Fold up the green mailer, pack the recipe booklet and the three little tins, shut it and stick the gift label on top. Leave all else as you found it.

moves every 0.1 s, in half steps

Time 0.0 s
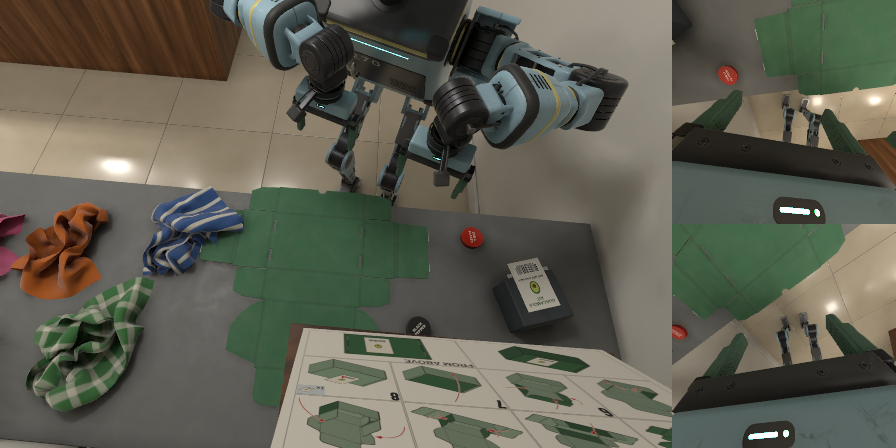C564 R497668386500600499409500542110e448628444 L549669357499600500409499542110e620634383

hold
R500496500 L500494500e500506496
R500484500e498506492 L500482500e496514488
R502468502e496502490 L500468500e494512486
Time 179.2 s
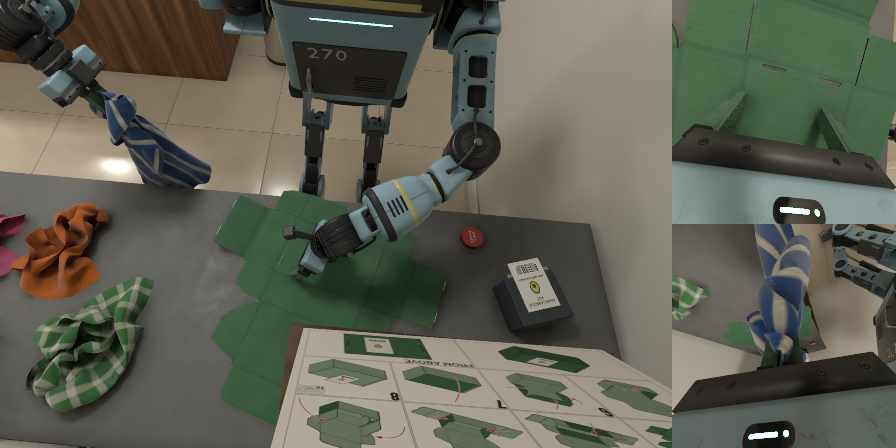C564 R392657384552584482532500595005e365632470 L483723336459590514534500594099e570657368

R513452421503492504500
R513452419501492504500
R513452419501492504500e506482404
R513452419503492504500e515476404
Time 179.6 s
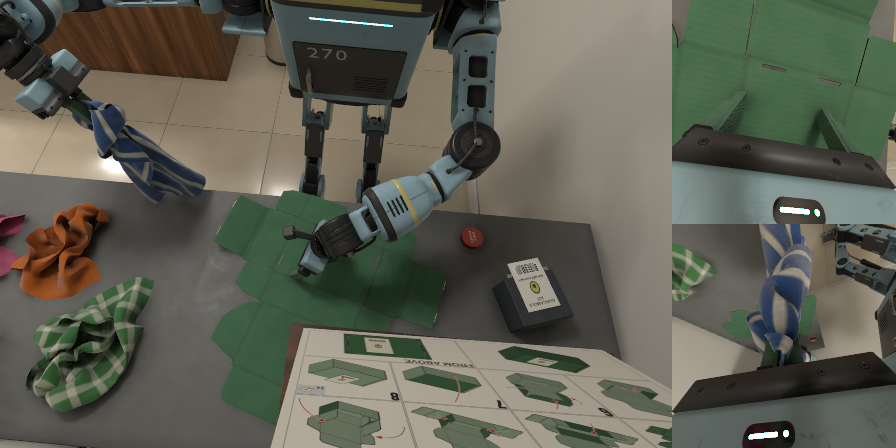C564 R396646368550585486526500597005e365630449 L483723336459590514534500594099e570657368

R514452423503492504500e521474405
R512466435501492504500e520478428
R506476452501492504500
R502488473
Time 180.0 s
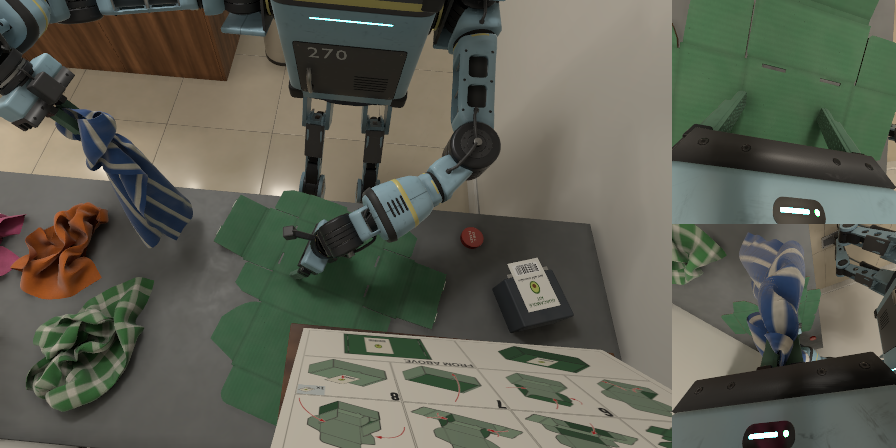C564 R398638357549587490521500598005e369625432 L483723336459590514534500594099e570657368

hold
hold
hold
hold
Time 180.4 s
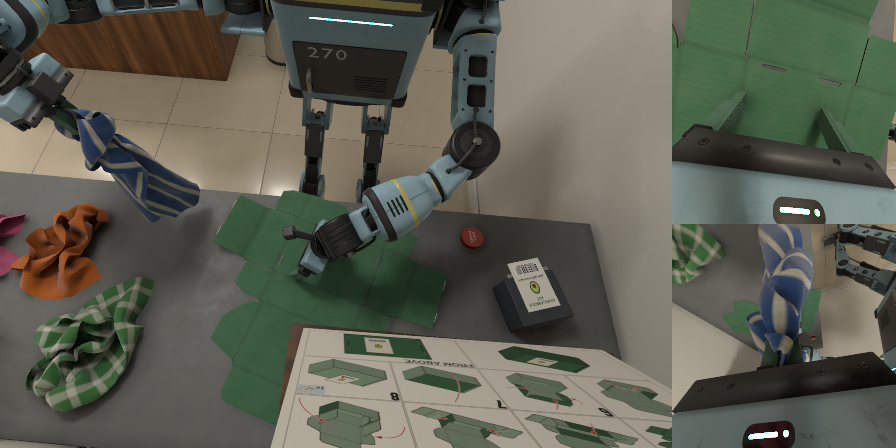C564 R398638357549587490521500598005e370624431 L483723336459590514534500594099e570657368

R497504492
hold
hold
hold
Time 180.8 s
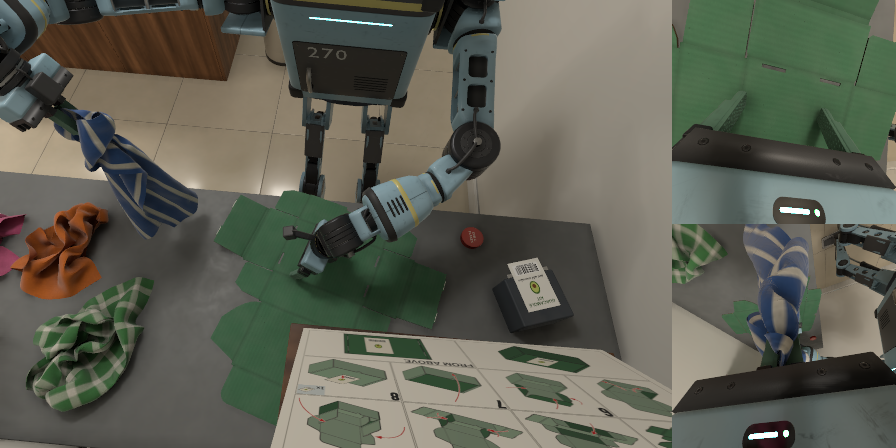C564 R398638357549587490521500598005e370624431 L483723336459590514534500594099e570657368

hold
hold
hold
hold
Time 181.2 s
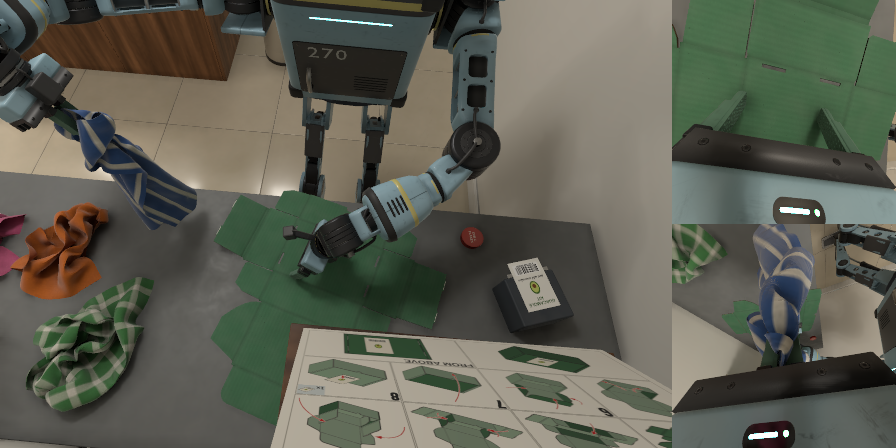C564 R398638357549587490521500598005e370624431 L483723336459590514534500594099e570657368

hold
hold
hold
hold
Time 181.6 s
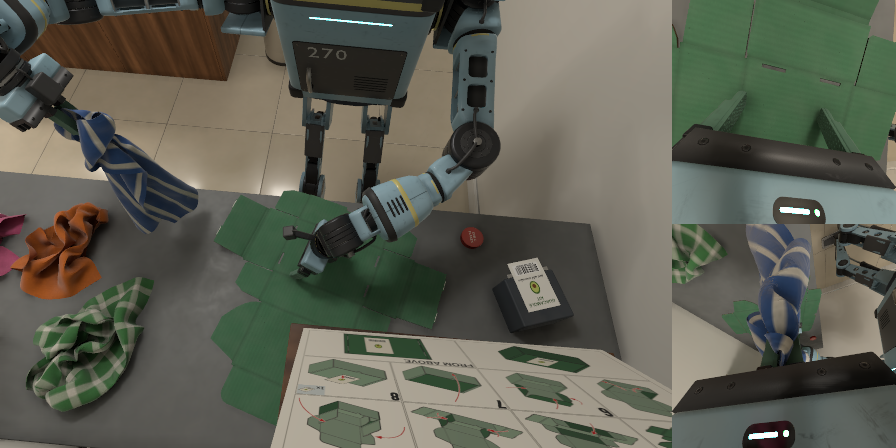C564 R398638357549587490521500598005e370624431 L483723336459590514534500594099e570657368

hold
hold
hold
hold
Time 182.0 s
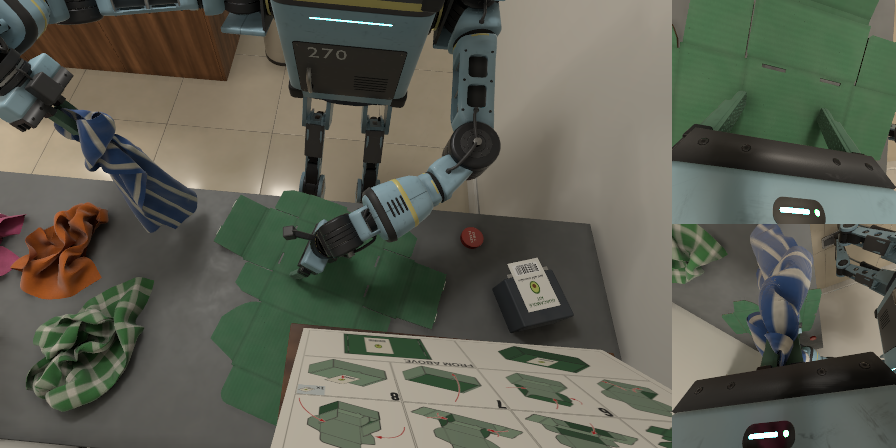C564 R398638357549587490521500598005e370624431 L483723336459590514534500594099e570657368

hold
hold
hold
hold
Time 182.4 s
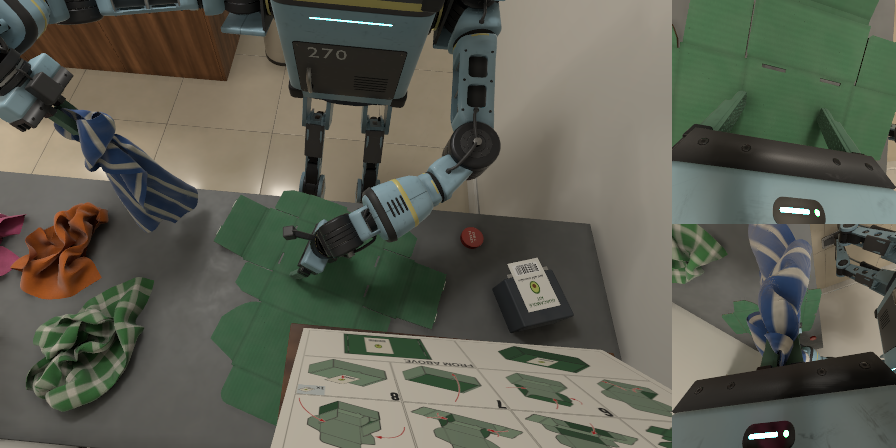C564 R398638357549587490521500598005e370624431 L483723336459590514534500594099e570657368

hold
hold
hold
hold
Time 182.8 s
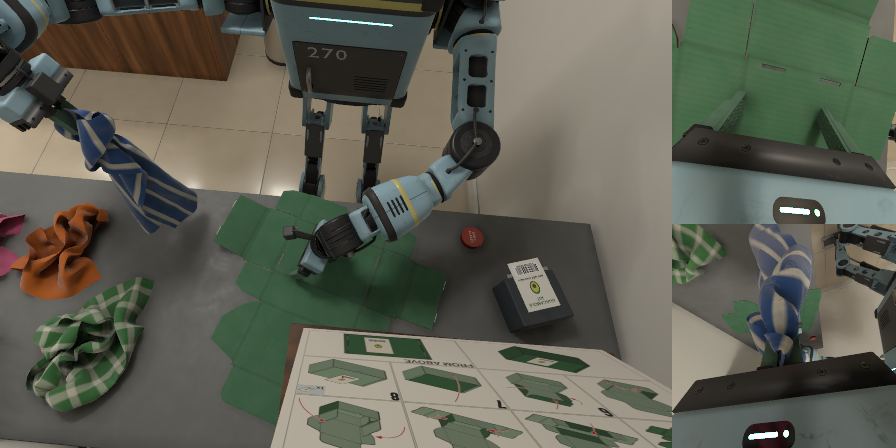C564 R398638357549587490521500598005e370624431 L483723336459590514534500594099e570657368

hold
hold
hold
hold
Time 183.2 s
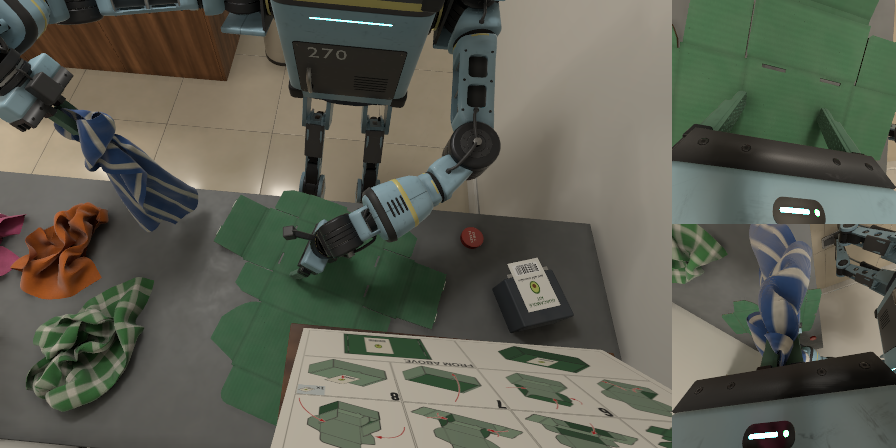C564 R398638357549587490521500598005e370624431 L483723336459590514534500594099e570657368

hold
hold
hold
hold
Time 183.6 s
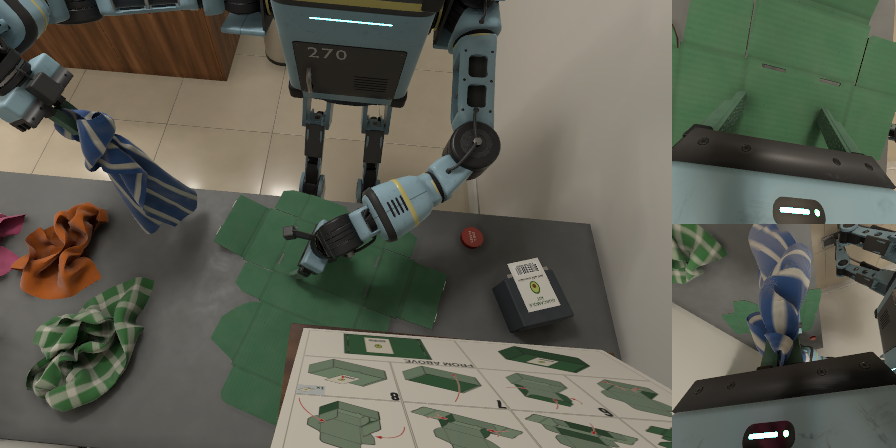C564 R398638357549587490521500598005e370624431 L483723336459590514534500594099e570657368

hold
hold
hold
hold
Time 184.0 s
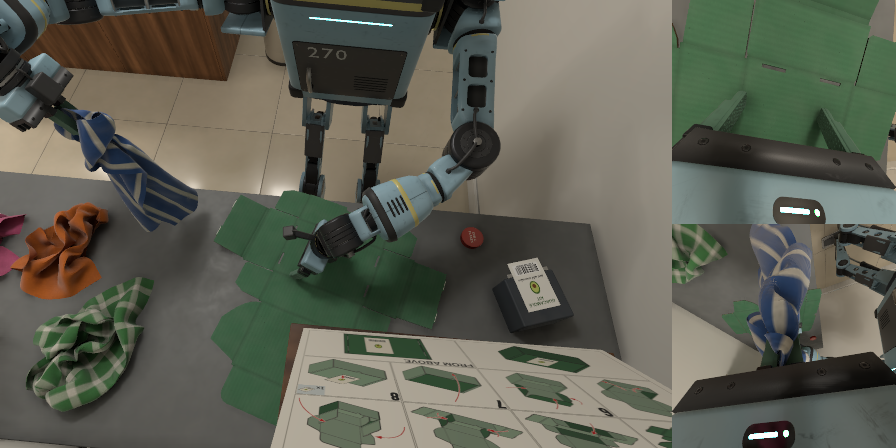C564 R398638357549587490521500598005e370624431 L483723336459590514534500594099e570657368

hold
hold
hold
hold
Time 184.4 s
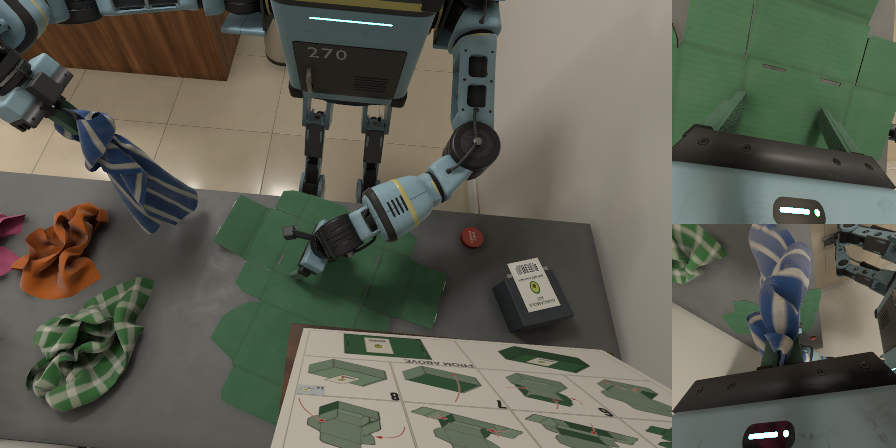C564 R398638357549587490521500598005e370624431 L483723336459590514534500594099e570657368

hold
hold
hold
hold
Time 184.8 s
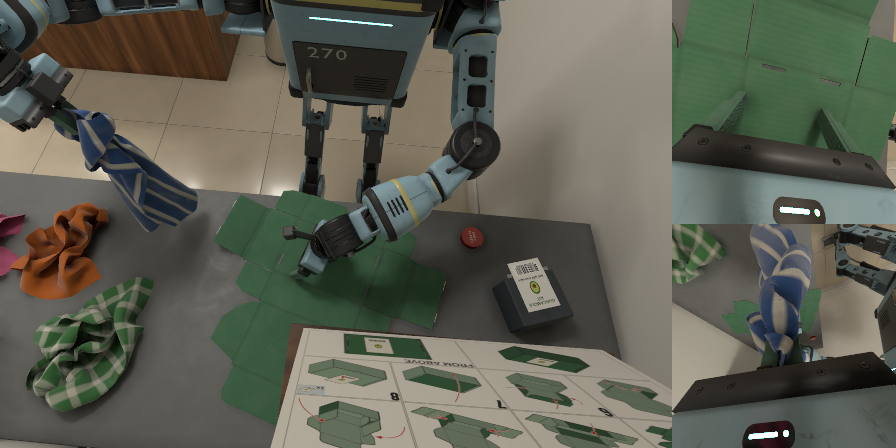C564 R398638357549587490521500598005e370624431 L483723336459590514534500594099e570657368

hold
hold
hold
hold
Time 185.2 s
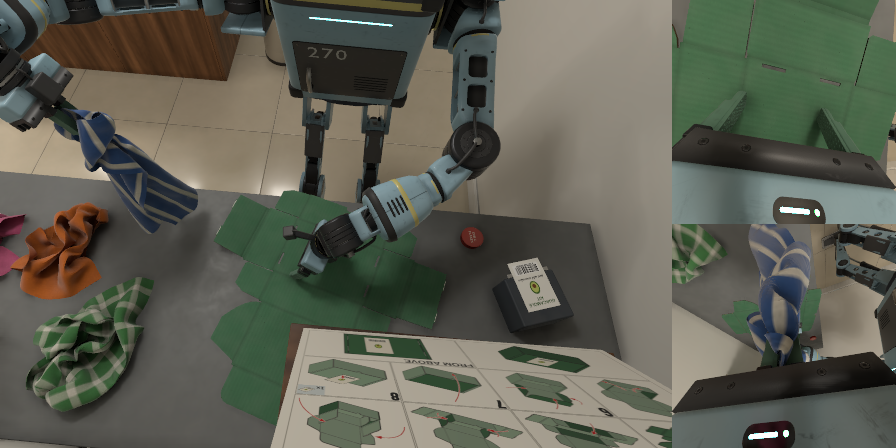C564 R398638357549587490521500598005e370624431 L483723336459590514534500594099e570657368

hold
hold
hold
hold
hold
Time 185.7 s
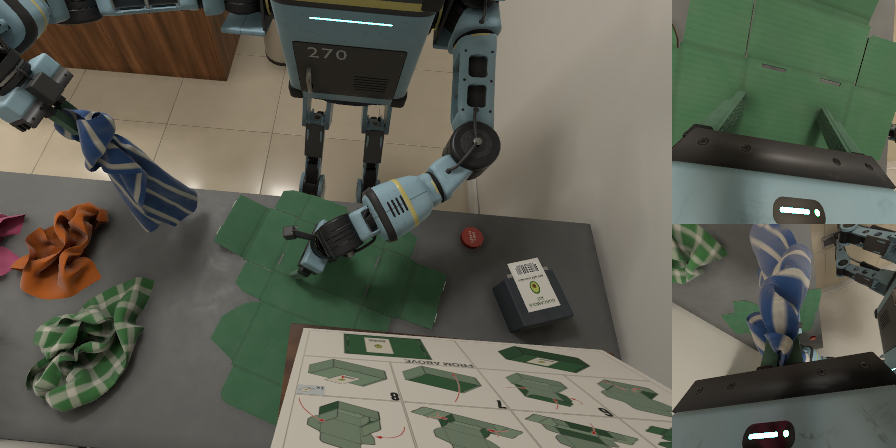C564 R398638357549587490521500598005e370624431 L483723336459590514534500594099e570657368

hold
hold
hold
hold
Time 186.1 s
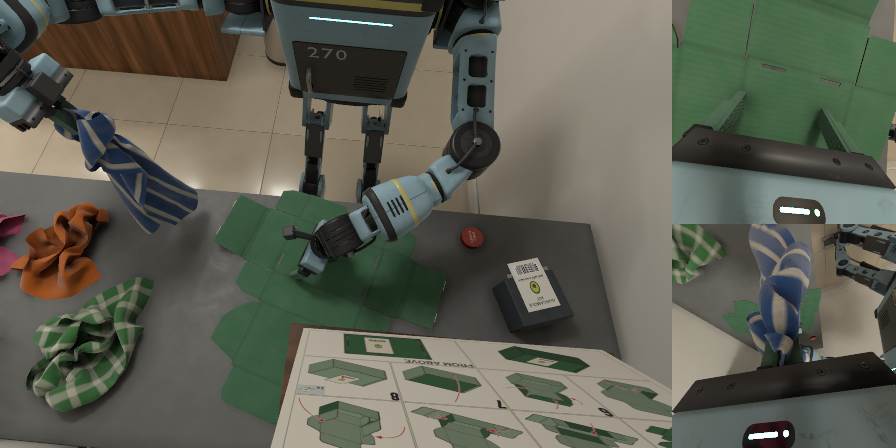C564 R398638357549587490521500598005e370624431 L483723336459590514534500594099e570657368

R501508496 L501540504
R518524499 L500516502
R537544504 L502484502
R539556504 L514446498e521462490
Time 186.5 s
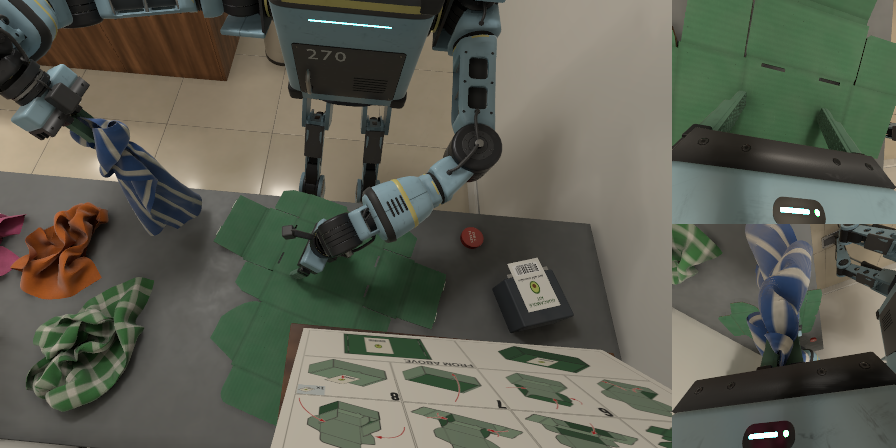C564 R403644357548587490521500598005e369626433 L484720336460591515534500594100e570656367

R533562503 L527418491500498498500
R517568495 L540440499503486495500
R504574485 L544472507507472493500
R494574479 L546486509509464490500
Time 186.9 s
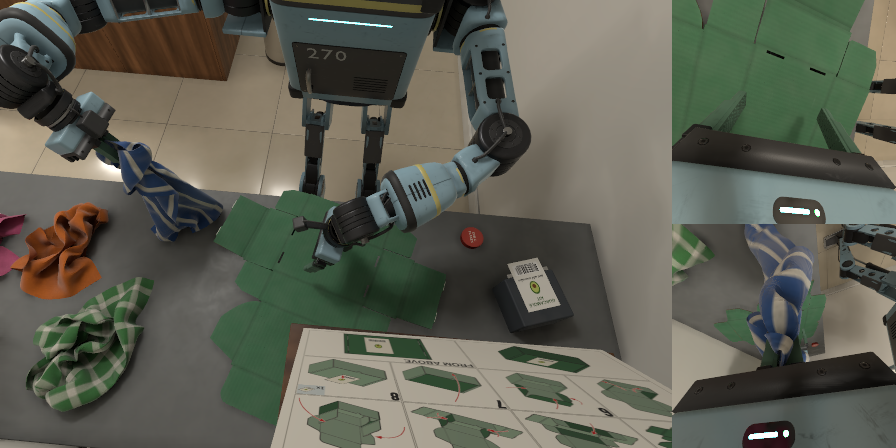C564 R406658355549587490521500598005e368630434 L492708336462592511520497598100e580648366

R492574477 L546488511508462488500
R490572477 L549490512506462489500
R490570475 L548488510507464491500e543472505
R490570475 L548488510509464490500
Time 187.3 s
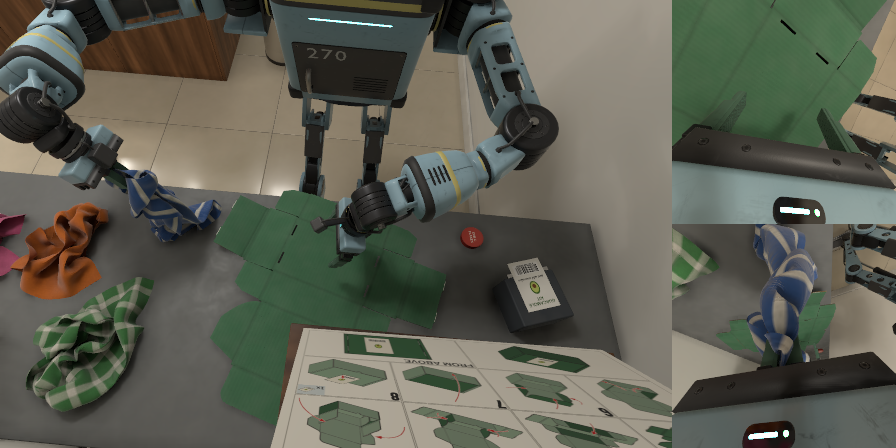C564 R404673350549587490521500598005e369634432 L503705338466594506492491599100e590642367

R490572475 L546486511509462490500
R490572475 L547488513509464490500
R489568473 L549486512507464491500
R488568474e512516474 L548488510506464489500
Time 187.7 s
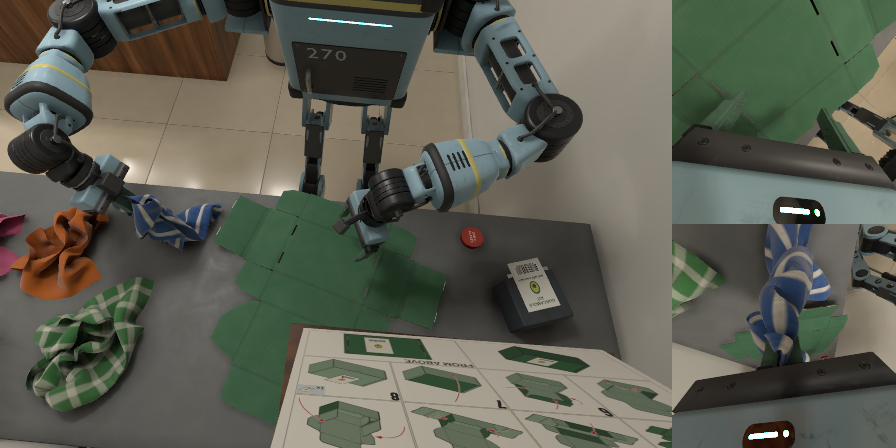C564 R402687344549587490521500598005e371638427 L513702341472596502465488593100e598638368

R489570473e513516471 L548486510508462488500
R489570473 L549486512509462490500
R490570475 L547488513509464490500
R490568479 L547488513509464490500e528478512
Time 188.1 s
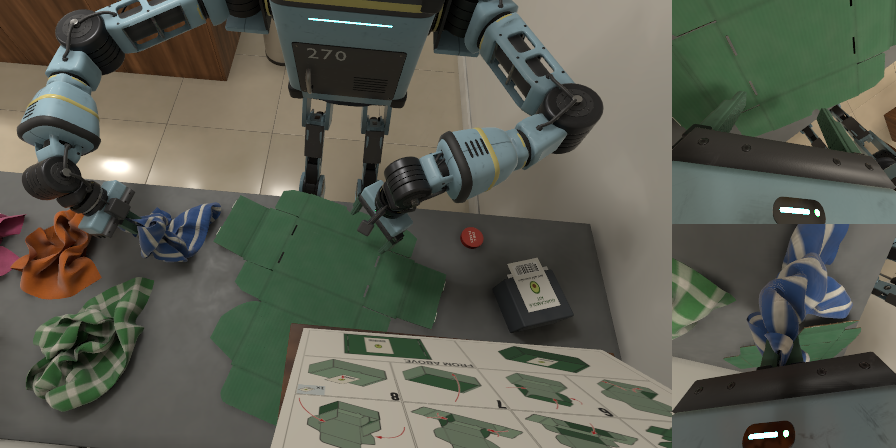C564 R399702338549587490521500598005e374643421 L523699343478598501440486578100e605634371

R493568483 L549486512506464489500
R496558488 L549484512506464489500
R497542494 L547486513509464490500
R498522500 L547486513509464490500
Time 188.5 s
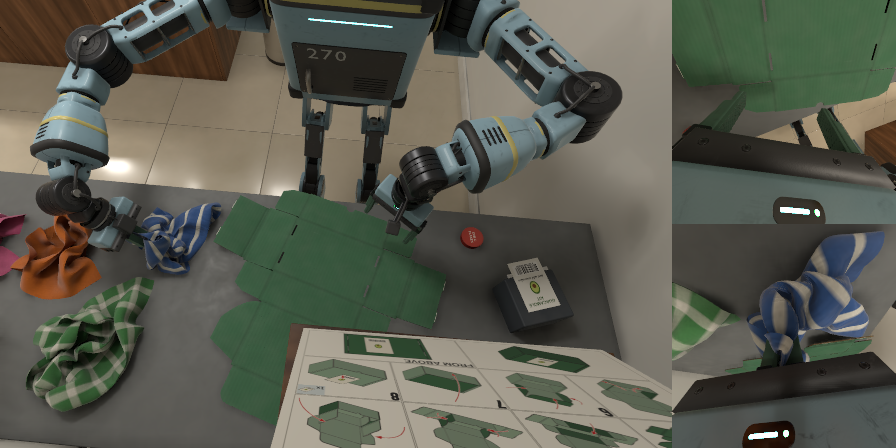C564 R398713336549587490521500598005e377648417 L533695346485599501420487558100e612629374

L549484512506464489500
L549484512506462489500
L544486511507466491500
L528492508505478495500
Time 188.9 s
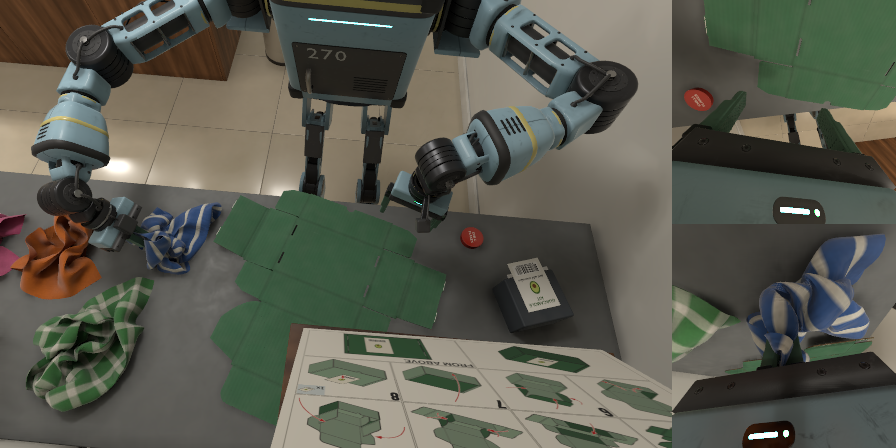C564 R398713336549587490521500598005e377648417 L543692348492600503407491535100e618627377

Le505494503
hold
hold
R514504514
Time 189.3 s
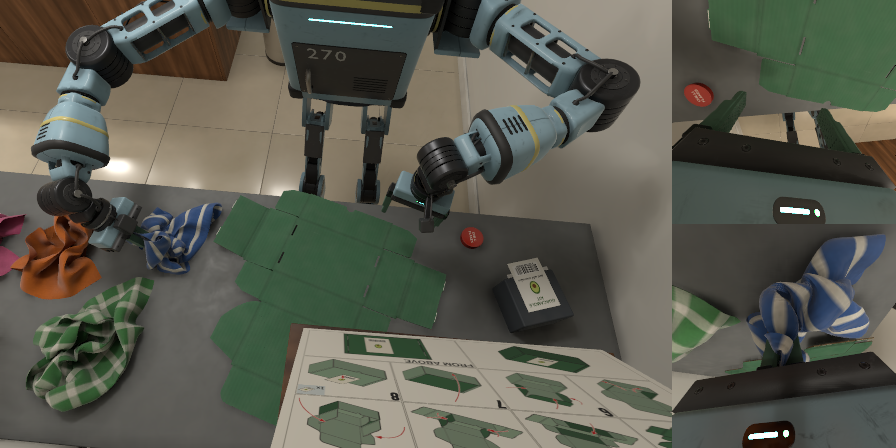C564 R399713337549587490521500598005e377648417 L543692348492600503406491534100e618626378

R529508526500498500540
R522506523500498500540
R508502509500500500540
R500502502500500500540
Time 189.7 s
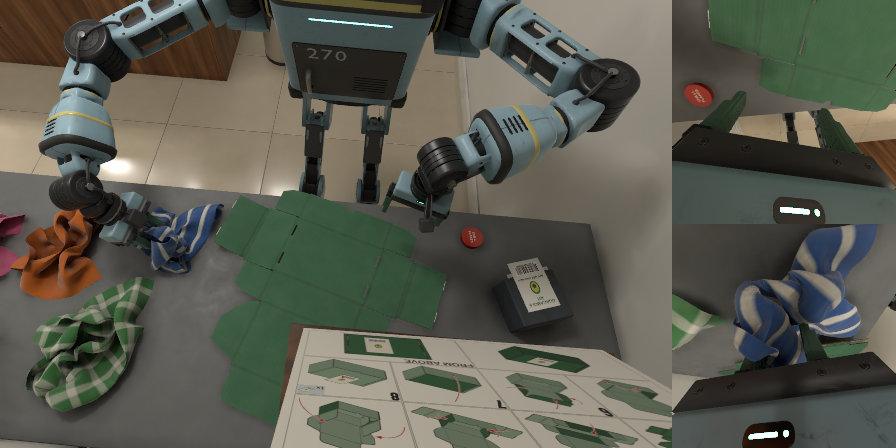C564 R402714340549587490521500598048e375648421 L543692348492600503406491534100e618626378

R500502500500500500529
hold
hold
hold
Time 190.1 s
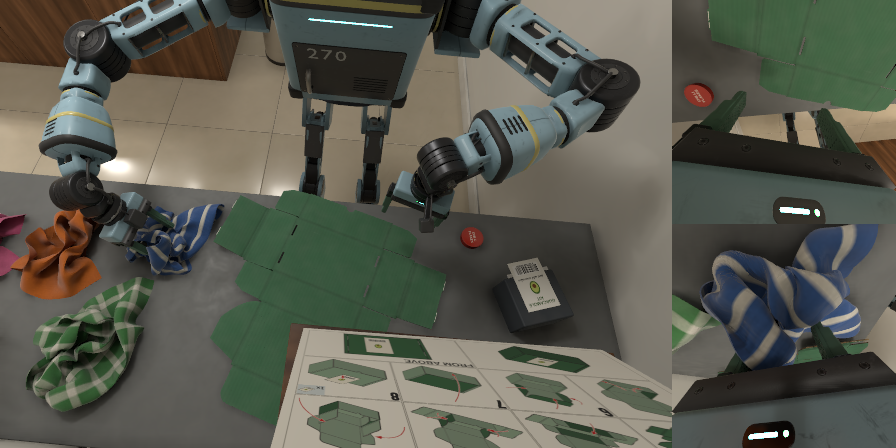C564 R402714340549587490521500598070e375648421 L543692348492600503406491534100e618626378

R498496500500500500515
R486472502500498500500
R472444505498494502500
R469428509497484505500
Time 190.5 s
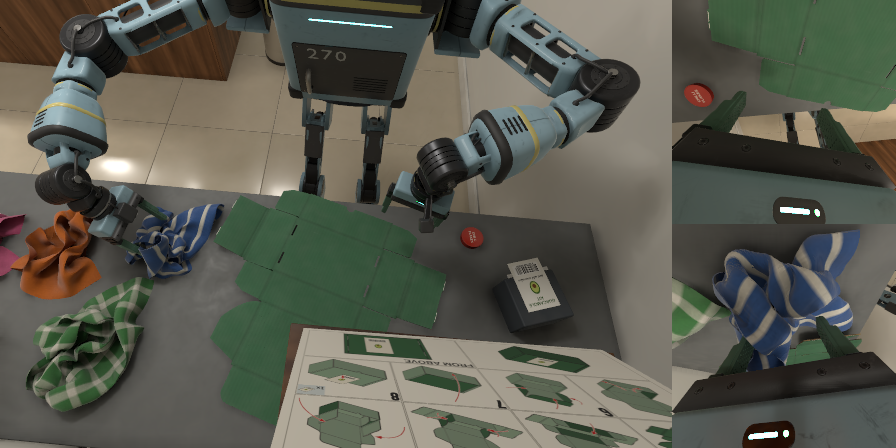C564 R398706341548587490517501598085e374646422 L543692348492600503406491534100e618626378

R476426514495476507500
R487426518493472509500
R496428523493472509500e490466516
R500426524493470509500
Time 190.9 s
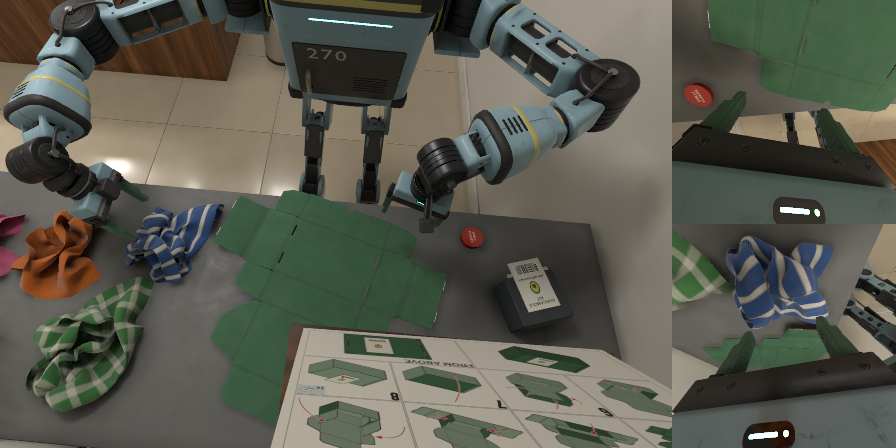C564 R396690346543590495497507600085e372640425 L543692348492600503406491534100e618626378

R504430522493472507500
R502458514497484505500
R501486506
R500500500500498500500
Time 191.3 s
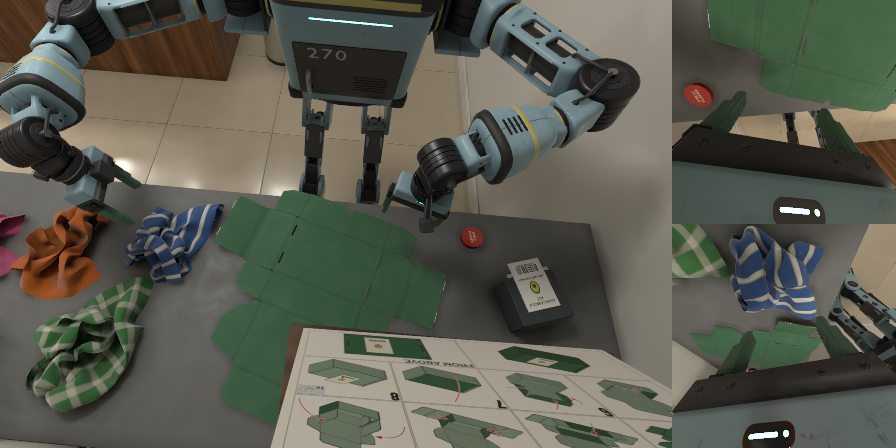C564 R396683348541591497486509599085e371636426 L543692348492600503406491534100e618626378

hold
hold
hold
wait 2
R505514495499486504525
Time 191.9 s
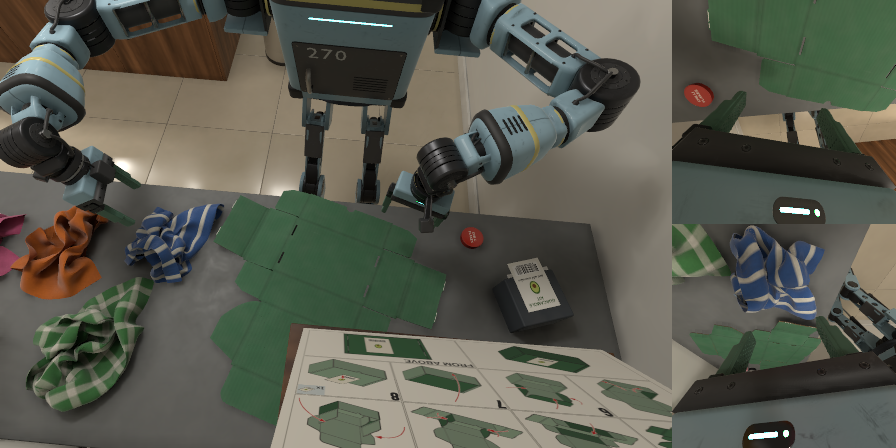C564 R396683348541591498485509598086e371636426 L543692348492600503406491534100e618626378

R512526490495472509500
R516532487494466511500
R514530488492464512500
R512530488492464512500
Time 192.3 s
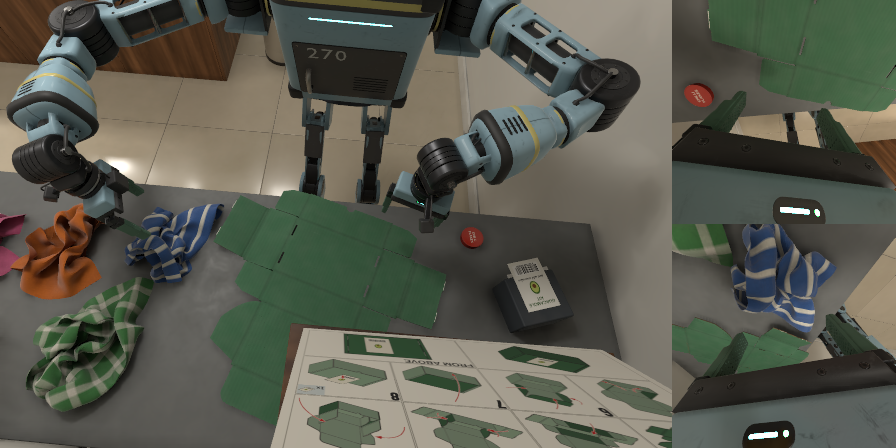C564 R399689345533594502459512590110e374638421 L543692348492600503406491534100e618626378

R512532488494466511500
R510532488494466511500
R512532488494466511500
R509532490494466511500
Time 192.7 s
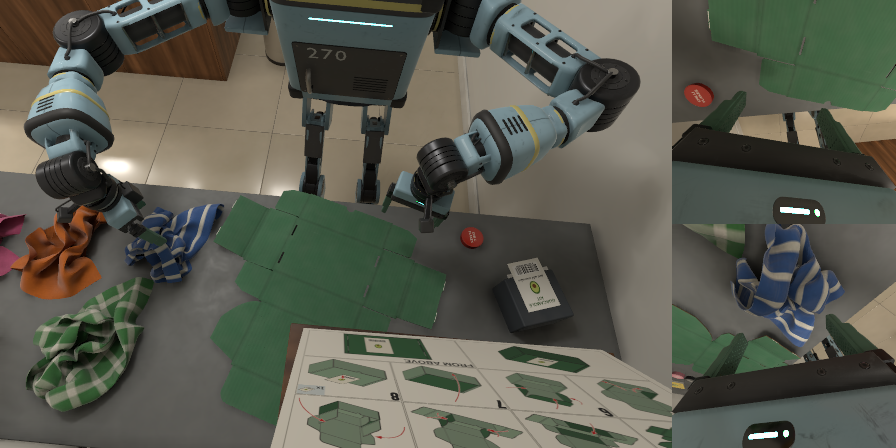C564 R402696343524597505437511577110e376640416 L543692348492600503406491534100e618626378

R507534493494464511500
R505536495492464512500
R503536495492466512500e505502491
R500536498494466511500
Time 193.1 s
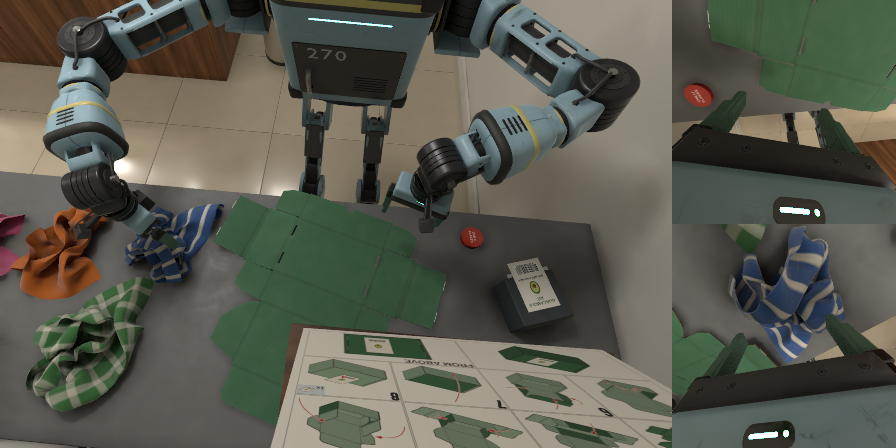C564 R403704341514599505418509557110e378641414 L543692348492600503406491534100e618626378

R500536500494466511500
R500536500494466511500
R498536500494466511500
R498536500494468511500
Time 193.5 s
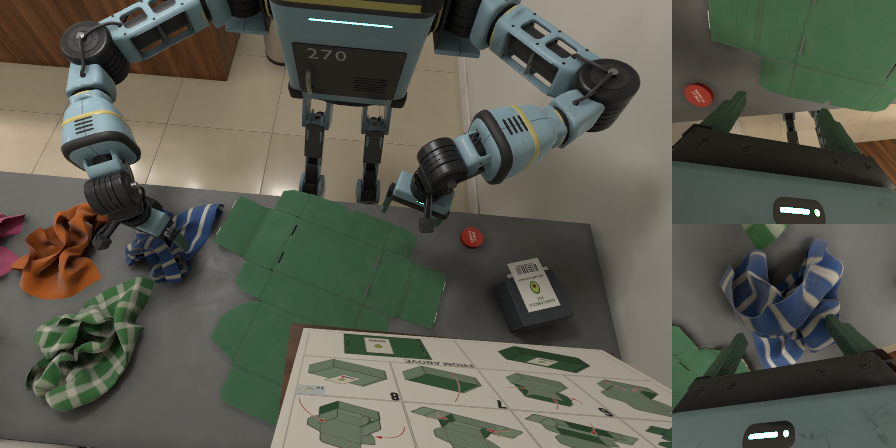C564 R402712341504600502406503534110e379643413 L543692348492600503406491534100e618626378

R498536500493472509500
R498536500497484505500
R500536500
R500530500
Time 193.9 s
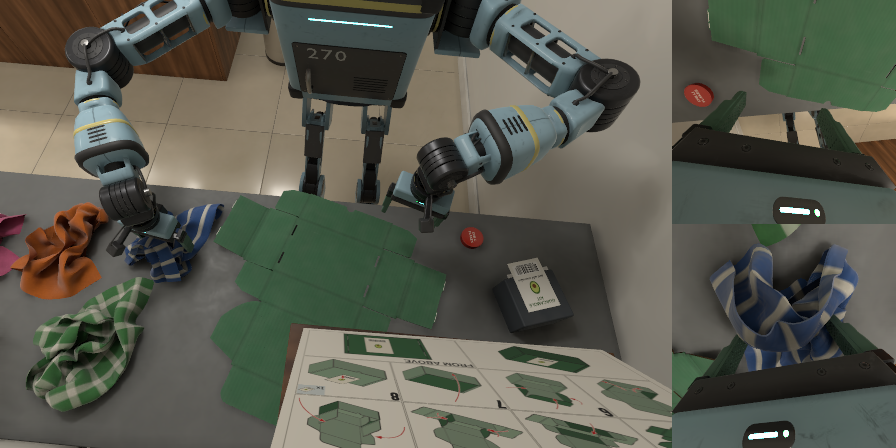C564 R402719341501600501403501524110e380646412 L543692348492600503406491534100e618626378

R500522500
R498510500
R500502500
hold
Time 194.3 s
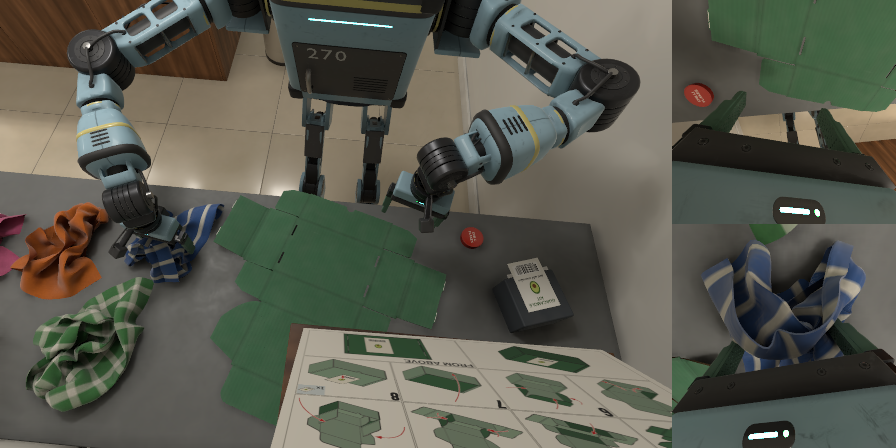C564 R402721341501600501403501524110e380647412 L543692348492600503406491534100e618626378

R500500500500500500490
R500500500500500500490
R500500500500500500490
R500500500498500500490
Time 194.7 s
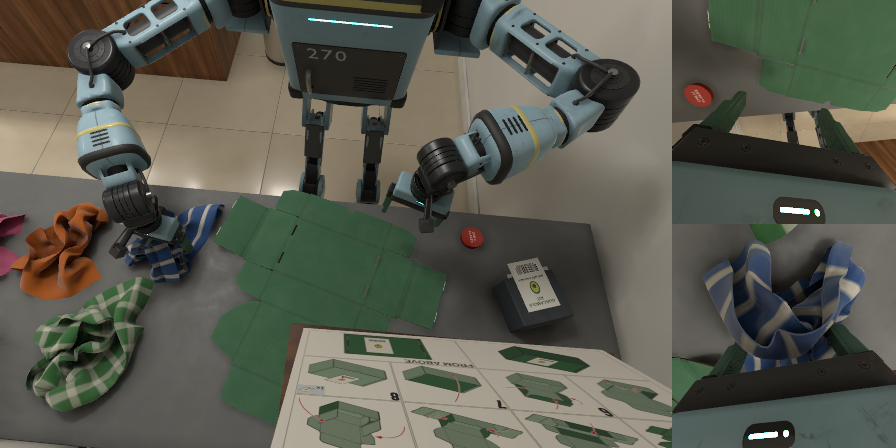C564 R402721341501600501403500524092e380647412 L543692348492600503406491534100e618626378

R500500500498500500490
R500500500500500500490
R500500500502500500490
R500500500500500500490
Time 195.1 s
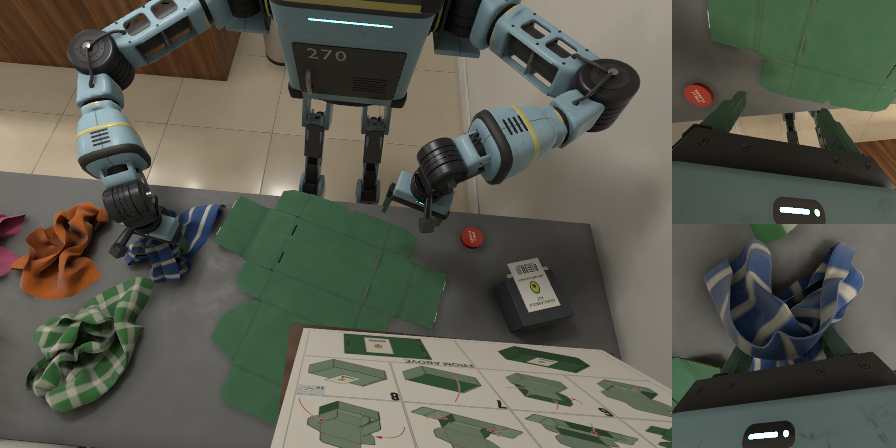C564 R402721341501600501403500524072e380647412 L543692348492600503406491534100e618626378

R500500500500500500490
R500500500500500500490
R500502500500500500490
R500502500500500500490
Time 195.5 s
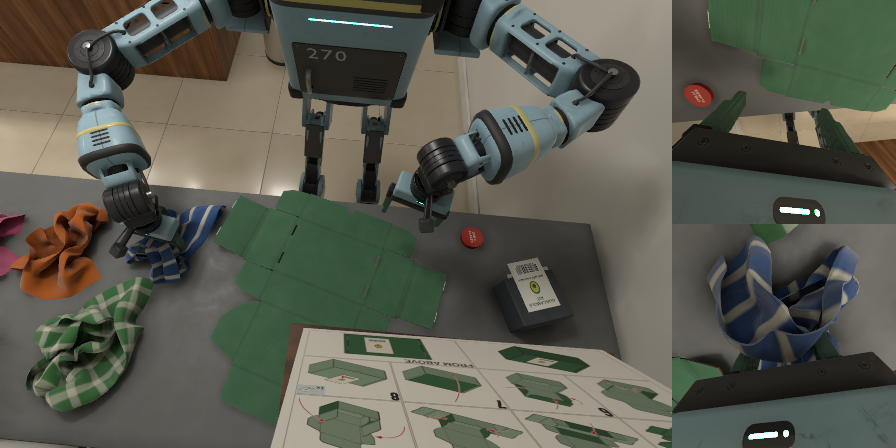C564 R402721341501600500403501524052e380647412 L543692348492600503406491534100e618626378

R500500500500500500490
R500500500500500500490
R500500500500500500490
R500500500500500500490
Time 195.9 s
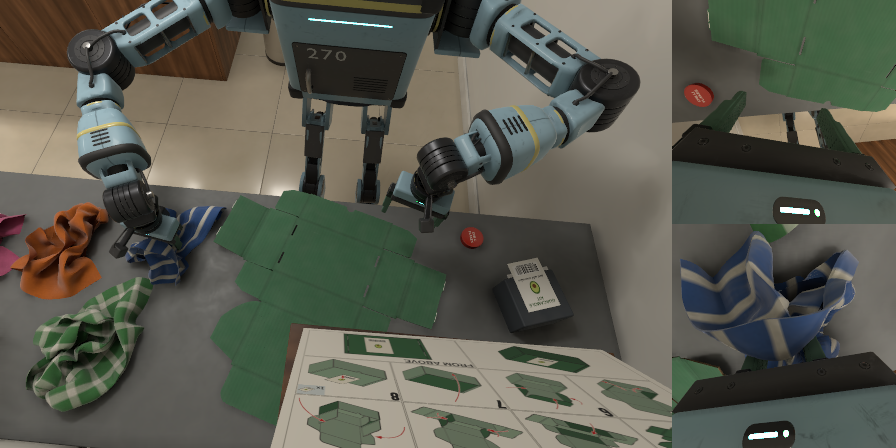C564 R402721341501600500403501524033e380647412 L543692348492600503406491534100e618626378

hold
hold
R503500504
R515498516
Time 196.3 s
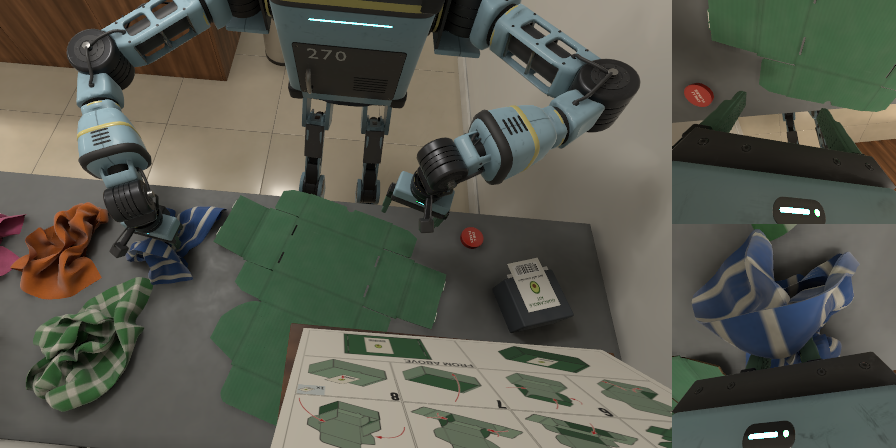C564 R403721342501600500403501524031e380647413 L543692348492600503406491534100e618626378

R530496532
R539494540
R539494538500500500540
R524496522500500500540
